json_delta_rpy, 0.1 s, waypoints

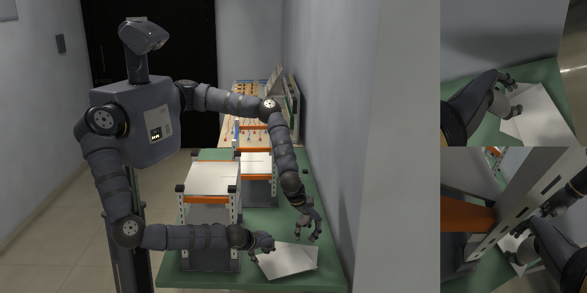R 491 39 61, 5 25 -97, 17 95 26, 40, tips 15 20 124, 24 74 125, 6 74 125, -10 40 66, -21 39 60. L 603 156 99, -13 -24 -96, -59 -76 27, 40, tips 15 -19 124, 24 -74 125, 7 -75 125, -10 -40 66, -21 -39 60. Base. Camera 1009 -980 903, -51 78 -36, 84 53 -4

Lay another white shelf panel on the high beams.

{"right": {"position": {"x": 0.1, "y": 0.1, "z": 0.6}, "rotation": {"roll": 0.1, "pitch": -0.1, "yaw": -0.1}, "grip": 0.40, "thumb": {"thumb_x": -0.1, "thumb_y": 0.4, "thumb_z": 0.1}, "index": {"index_x": -0.1, "index_y": -0.2, "index_z": 0.0}, "middle": {"middle_x": 0.0, "middle_y": -0.4, "middle_z": 0.9}, "ring": {"ring_x": 0.0, "ring_y": 0.0, "ring_z": -0.6}, "little": {"little_x": -0.7, "little_y": 0.1, "little_z": -0.5}}, "left": {"position": {"x": 2.0, "y": 1.1, "z": -36.5}, "rotation": {"roll": 1.3, "pitch": -0.7, "yaw": -2.6}, "thumb": {"thumb_x": 0.1, "thumb_y": 0.0, "thumb_z": 0.0}, "index": {"index_x": 0.0, "index_y": -0.1, "index_z": 0.0}, "middle": {"middle_x": 0.0, "middle_y": -0.1, "middle_z": 0.0}, "ring": {"ring_x": -0.1, "ring_y": -0.2, "ring_z": -0.4}, "little": {"little_x": -0.7, "little_y": -0.9, "little_z": -1.1}}}
